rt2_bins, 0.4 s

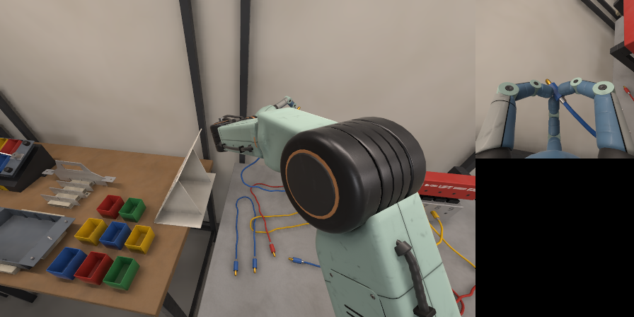R 636 124 1266, 66 -75 -3, -3 2 -100, 12, tips 0 -11 130, 14 7 132, -14 7 132. Base. Camera 53 222 1565, 75 11 -66, 14 -99 0

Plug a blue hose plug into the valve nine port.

0 114 115 206 116 119 138 254 128 128 128 127 127 127 129 128 127 128 128 128
